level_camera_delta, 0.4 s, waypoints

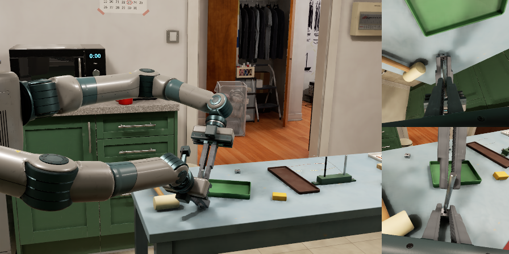R 41 552 1253, 34 65 68, 89 1 -45, 18. L 44 472 1265, -22 72 -66, 95 0 -30, 8. Camera 571, 0 24 97, 100 -1 0

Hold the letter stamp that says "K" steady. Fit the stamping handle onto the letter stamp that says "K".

R500500500500499499482 L502513502500501499493
